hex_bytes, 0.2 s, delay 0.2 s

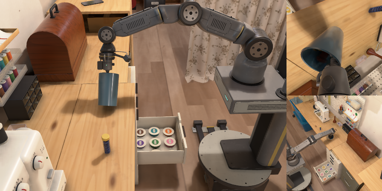R -162 599 904, -3 90 -43, -7 -43 -90, 40. Base. Camera 1470, -1 60 80, 100 1 0

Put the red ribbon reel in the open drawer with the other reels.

7FE84E8188B180F804000800800800
